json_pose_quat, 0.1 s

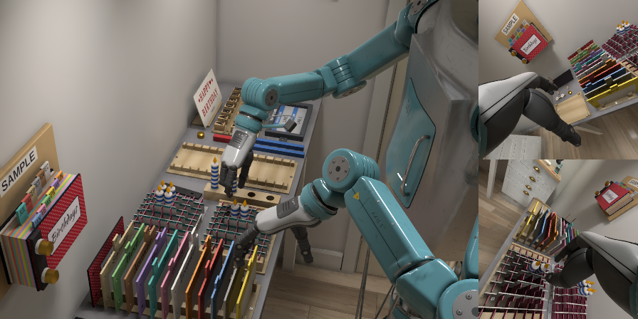R 457 -107 155, 2 3 -100, 57 82 4, 17, tips 15 25 124, 15 69 126, 6 43 74. L 390 230 267, 0 0 -100, -100 0 0, 96, tips 15 12 123, 21 -106 124, 4 -106 125. Base. Camera 480 1007 1016, -2 -82 -57, -100 0 3
{"right": {"position": [0.457, -0.107, 0.155], "rotation": [0.005, 0.298, 0.954, 0.018], "gripper": 0.017, "thumb": [0.015, 0.025, 0.124], "index": [0.015, 0.069, 0.126], "middle": [0.006, 0.043, 0.074]}, "left": {"position": [0.390, 0.230, 0.267], "rotation": [0.000, 0.707, -0.707, 0.000], "gripper": 0.096, "thumb": [0.015, 0.012, 0.123], "index": [0.021, -0.106, 0.124], "middle": [0.004, -0.106, 0.125]}, "base": [0.000, 0.000, 0.000]}

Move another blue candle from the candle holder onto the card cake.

{"right": {"position": [0.458, -0.128, 0.159], "rotation": [0.000, 0.373, 0.928, 0.017], "gripper": 0.018, "thumb": [0.016, 0.024, 0.124], "index": [0.015, 0.070, 0.126]}}
